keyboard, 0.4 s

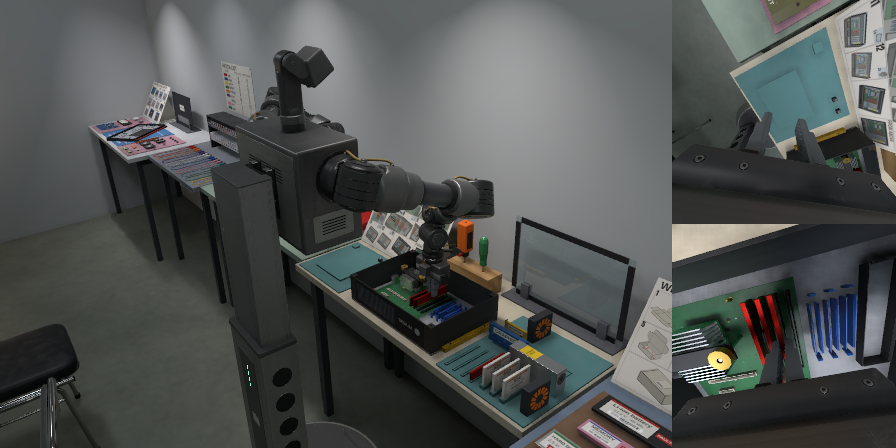R 250 995 1581, 0 100 0, 56 0 -83, 5. L -64 822 1915, 0 100 0, 100 0 -8, 33. Base. Camera 1054, -3 42 91, 100 7 0

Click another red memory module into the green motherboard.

R> f9 s1 x5
